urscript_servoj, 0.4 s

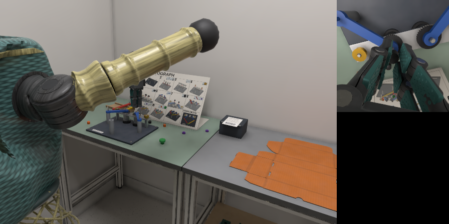R joints 117 38 60 113 -75 -71 -76, 676 -108 135, 0 -1 -100, 60 80 0, 13. Torso joints 564. Base. Camera -446 -786 563, 86 37 -34, 41 -91 3
servoj([2.0442, 0.6562, 1.0527, 1.9653, -1.3014, -1.2463, -1.3300])
rq_move(224)
set_torso([0.564])
set_base([0.000, 0.000, 0.0000])

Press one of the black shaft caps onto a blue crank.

servoj([2.0254, 0.6617, 1.0537, 1.9708, -1.3257, -1.2362, -1.3208])
rq_move(254)
set_torso([0.565])
set_base([0.000, 0.000, 0.0001])
